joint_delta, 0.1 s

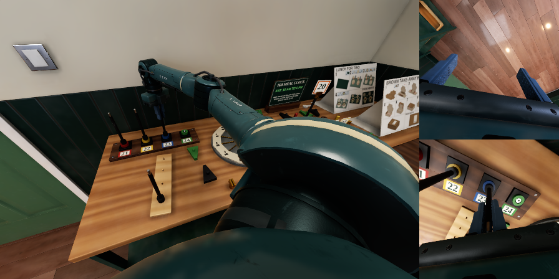R joints 90 33 -81 34 -97 94 -3, 620 -399 153, 0 1 -100, 6 -100 -1, 11. L joints -30 79 55 122 95 -116 32, 291 439 221, 0 0 -100, -12 99 0, 110. Torso joints 364. Base. Head -53 40. Camera 80 -68 501, 46 -61 -64, -80 -60 0

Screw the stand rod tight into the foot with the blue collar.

R498499507495499500796489 B500500500
